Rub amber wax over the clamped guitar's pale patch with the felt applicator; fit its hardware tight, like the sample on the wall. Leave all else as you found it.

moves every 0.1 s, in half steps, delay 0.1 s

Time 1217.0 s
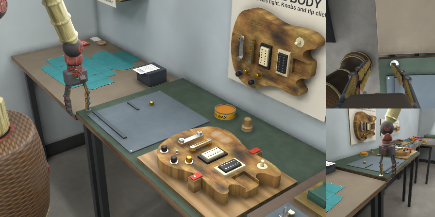C529 R404715649497600498582504557070e387554601

R509498505
R507500504
R503504502
R503508499
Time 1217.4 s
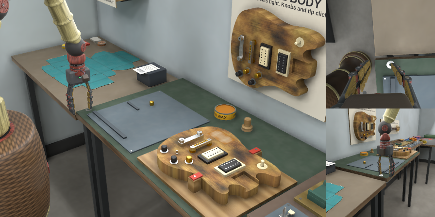C529 R407715651497600498582504557070e389555602

R499508497
R499504497
R497504496
hold
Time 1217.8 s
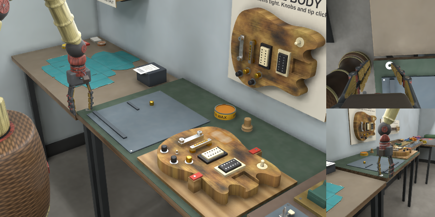C529 R407716651498600499582503557070e389556603

R497504496497500501500
hold
hold
hold
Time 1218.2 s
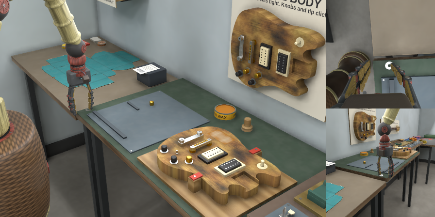C529 R407716651498600498583503556070e389557603

R495502493
R493500492
R490502490
R488502489
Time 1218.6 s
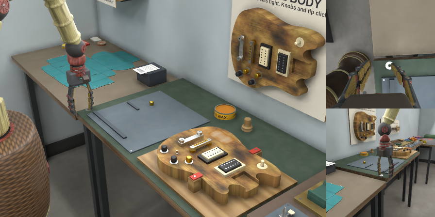C529 R407716651498600498583502556070e388556603

R486502488
R484502487
R485502485
R485502485
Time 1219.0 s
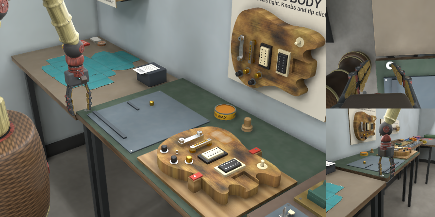C529 R405716650498600498582502557071e387555603

R485502485
R485502485
R485502485
R484502487
